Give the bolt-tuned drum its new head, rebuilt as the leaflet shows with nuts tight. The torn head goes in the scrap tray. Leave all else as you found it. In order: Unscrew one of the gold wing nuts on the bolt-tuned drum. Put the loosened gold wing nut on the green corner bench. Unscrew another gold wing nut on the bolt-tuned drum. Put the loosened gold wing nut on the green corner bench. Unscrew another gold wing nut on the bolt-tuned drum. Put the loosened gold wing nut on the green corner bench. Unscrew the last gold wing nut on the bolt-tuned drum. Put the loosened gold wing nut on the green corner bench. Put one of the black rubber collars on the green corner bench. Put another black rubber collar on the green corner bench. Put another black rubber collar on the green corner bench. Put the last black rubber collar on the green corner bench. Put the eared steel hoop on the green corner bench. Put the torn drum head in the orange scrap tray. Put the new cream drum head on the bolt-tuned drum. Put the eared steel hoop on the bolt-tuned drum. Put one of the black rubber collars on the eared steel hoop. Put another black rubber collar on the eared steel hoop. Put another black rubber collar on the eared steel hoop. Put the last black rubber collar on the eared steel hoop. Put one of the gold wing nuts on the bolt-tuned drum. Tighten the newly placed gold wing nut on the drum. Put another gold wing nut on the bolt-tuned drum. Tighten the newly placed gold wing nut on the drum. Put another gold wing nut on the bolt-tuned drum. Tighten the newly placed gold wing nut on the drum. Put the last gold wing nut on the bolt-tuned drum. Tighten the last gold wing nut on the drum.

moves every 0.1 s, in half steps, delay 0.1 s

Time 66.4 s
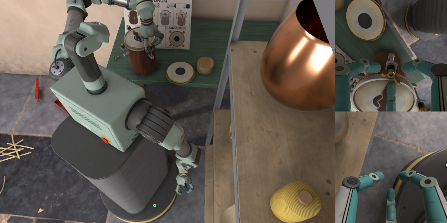C558 R511876337501591458406515530036t500474646i522513647m478513647e516754346 L470711482500600500458500409043t500530633i526485632m474485633e400639488

L499496498500550500500
hold
hold
hold
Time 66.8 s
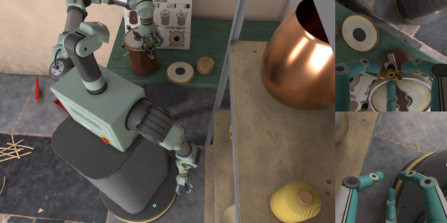C558 R511876337501591458406515530036t500474646i522513647m478513647e516754346 L470711482500600500439500421043t500530633i526485632m474485633e401639488

L499500496500512500500t500494500i497502500m504502500
L500500496500524500500t500486500i490506500m511506500
L500500496500534500500i490506500
L499498498500526500500t500490500i490506500m511506500
L500498500500476500500t500502499i498501499m502501499
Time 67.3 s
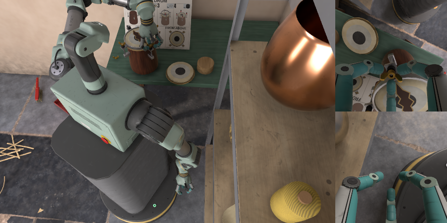C558 R511876337501591458406515530036t500474646i522513647m478513647e516754346 L470711482500600500429500430022t500517633i518490633m483490633e401639488

L498498501500420500500t500499497i494503496m506504495
L498498501500376500500t500498500i496502500m500500499
L498496501500362500500t500497501i496501501m499500501
L498496501500360500500t500497501
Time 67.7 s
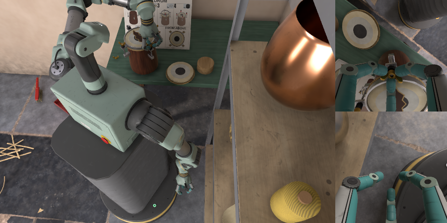C558 R511876337501591458406515530036t500474646i522513647m478513647e516754346 L470711482500600500467500405015t500515632i515493632m486492632e401640488

L496498501500360500500t500499498i495501496m505503497
L496500500500360500500t500493495i488505492m512507492
L496498500500360500500t500491494i485507489m516509489
L496496500502360499500i486505491
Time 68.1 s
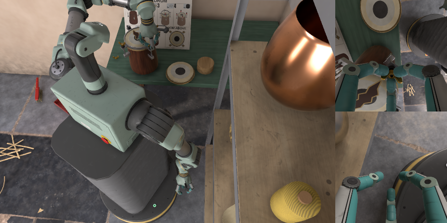C558 R511876337501591458406515530036t500474646i522513647m478513647e516754346 L470712483500600500549500413010t500512631i512497630m488493631e401643489

L496496500502360499500i488502493m513508491
L496496500502360499500i488502494
L495498498500360500500t500494496i490501494m511508492
L495498498500360500500t500495497i491500495m509507493
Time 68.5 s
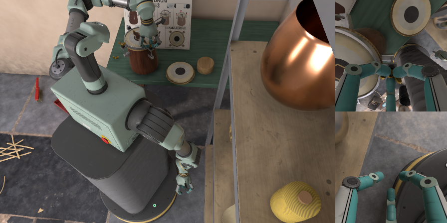C558 R511876337501591458406515530036t500474646i522513647m478513647e516754346 L470711483500600501598500479009t500512631i512497631m488492632e400645490

L495498498500360500500t500496497i492499496m508507494
L494498496500360500500t500497498i493498497m507506495
L496498495500360500500i494497498m506506495
L496498495500360500500t500497498
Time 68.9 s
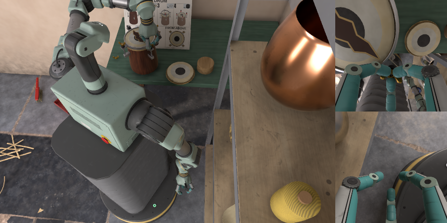C558 R511876337501591458406515530036t500474646i522513647m478513647e516754346 L469711483500600500581500559010t500513631i512497631m488493632e400649491

L498498494500360500500
L498498494500360500500i495497498
L500498494500360500500
L500498494500360500500
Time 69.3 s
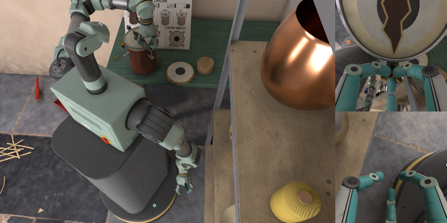C558 R511876337501591458406515530036t500474646i522513647m478513647e516754346 L469711483500600500510500600010t500513631i511497631m487493632e400653491

L500498494500360500500
L500498496500360500500
L500498496500360500500
L502498495500360500500t500496498i494498498m508506494
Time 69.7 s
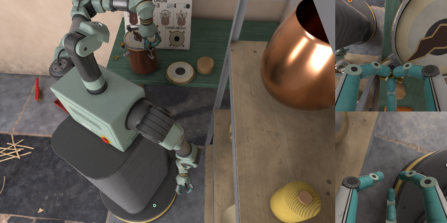C558 R511876337501591458406515530036t500474646i522513647m478513647e516754346 L469711482500600500432500573010t500513631i511497631m487493632e400658492

L503498497500368500500
L501498497500406500500
hold
hold
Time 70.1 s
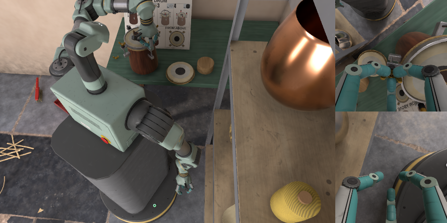C558 R511876337501591458406515530036t500474646i522513647m478513647e516754346 L470711482500600500401500512010t500512631i511497631m487493632e401661492

Lt500498499i497496500m505505496
Li496496500m506505496
Li498498500m505504497
L499498498500502500500t500499500i499500500m502501499
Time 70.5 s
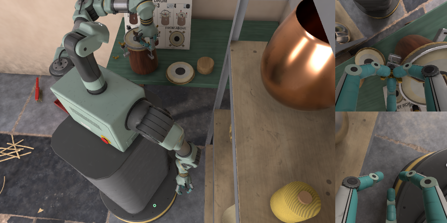C558 R511876337501591458406515530036t500474646i522513647m478513647e516754346 L470711482500600500400500510010t500513631i511496631m487493632e401661492

L500498500500504500500t500501500i501500500m500499500
L500498500500508500500t500502500i502499500m498499500
L499498503500516500500t500504500i503498500m497498500
L498498501500554500500t500504500i504497500m496498500
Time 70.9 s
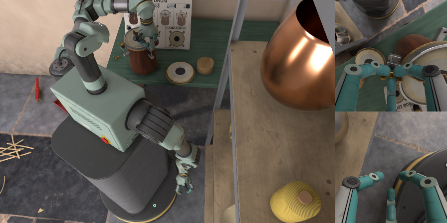C558 R511876337501591458406515530036t500474646i522513647m478513647e516754346 L470711482500600499401500513013t500514632i513496631m486492632e401661492

L498498501500594500500t500513501i512491500m490494500
L499496498500626500500t500513501i514489501m490494500
L499496498500636500500t500512501i510492501
L499496498500640500500i504496501
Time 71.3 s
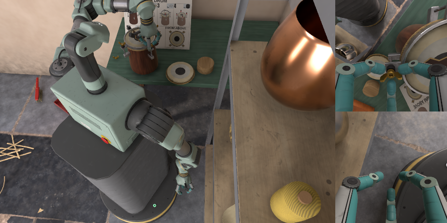C558 R511876337501591458406515530036t500474646i522513647m478513647e516754346 L470711483500600499422500563038t500527633i524487632m476487632e400657492

L497498497500640500500t500502500
L497498497500640500500
L499498498500640500500t500499500
L499498498502640499500
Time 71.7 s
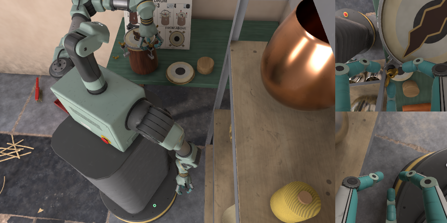C558 R511876337501591458406515530036t500474646i522513647m478513647e516754346 L469711482499600500495500600044t500531633i526485633m474486632e400652491

L499496498500638500500
L499496496500638500500
L499496498500638500500
L499498498499640498500
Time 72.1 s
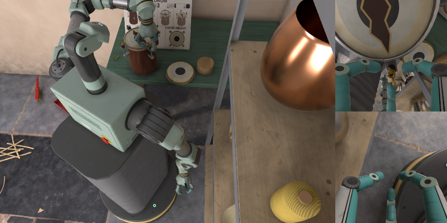C558 R511876337501591458406515530036t500474646i522513647m478513647e516754346 L470711482499600500571500570044t500530633i526485633m474486632e400648490

L497498499500640500500
L497498499500640500500
L497498499500640500500
L499498498500638500500
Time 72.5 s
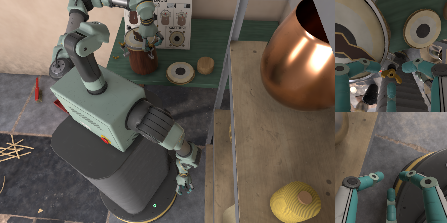C558 R511876337501591458406515530036t500474646i522513647m478513647e516754346 L470711483500600501600500493044t500530633i526485633m474486632e400645489

L499498498500638500500
L499496498500638500500
L499496498499640498500
L497498499500640500500
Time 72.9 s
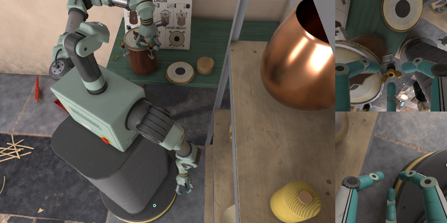C558 R511876337501591458406515530036t500474646i522513647m478513647e516754346 L470711482500600501562500422044t500530633i526485633m474486632e400642489

L497498499500640500500
L497498499500640500500
L499496498500638500500
L499496498500638500500
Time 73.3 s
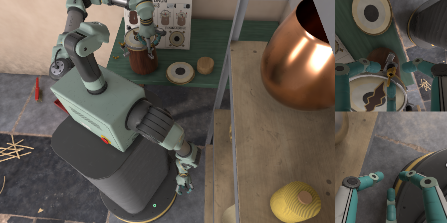C558 R511876337501591458406515530036t500474646i522513647m478513647e516754346 L469711482500600500482500402044t500530633i526485633m474486632e400640488

L499496498500632500500
L499498498500594500500
hold
hold
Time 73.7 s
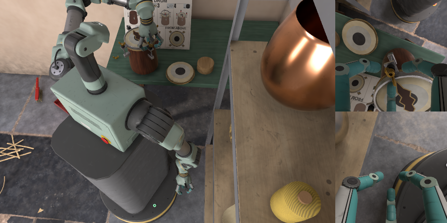C558 R511876337501591458406515530036t500474646i522513647m478513647e516754346 L470711482500600500423500436044t500530633i526485633m474486632e400638487

L499498498500502500500
hold
hold
L500498500500496500500t500494500i496502500m504502500
L503498501500492500500t500487500i489506500m510505500
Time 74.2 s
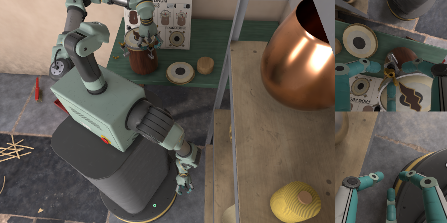C558 R511876337501591458406515530036t500474646i522513647m478513647e516754346 L470711483500600500422500438042t500529633i526486633m474486632e401638487

L503498501500490500500t500487500m510505500
L502496499500482500500t500490500i489506500m511506500
L499496498500446500500t500502499i498501499m502501499
L497496499500404500500t500500497i495503496m505503496
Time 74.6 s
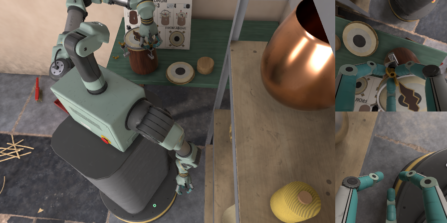C558 R511876337501591458406515530036t500474646i522513647m478513647e516754346 L470711483500600500430500428018t500517633i514492633m485492633e401639488

L496498500500374500500t500496495i492505493m508505493
L494498500500364500500t500489494i486508490m514508490
L493496498500360500500t500491496i489506493m511508492
L492496496500360500500t500491496m507507495
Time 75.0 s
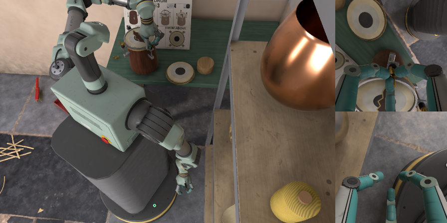C558 R511876337501591458406515530036t500474646i522513647m478513647e516754346 L470711483500600500501500400010t500516630i510495629m491492629e400641488

L494496496500360500500
L494498496500360500500
L494498496500360500500i490506493
L495498493500360500500
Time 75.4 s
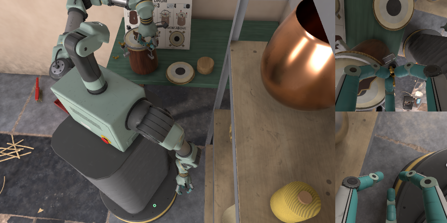C558 R511876337501591458406515530036t500474646i522513647m478513647e516754346 L469711483501600500575499434010t500515631i510495629m491492629e399643489

L495498493501360502500
L497498492501360502500
L497498492501362502500
L497498492500362500500
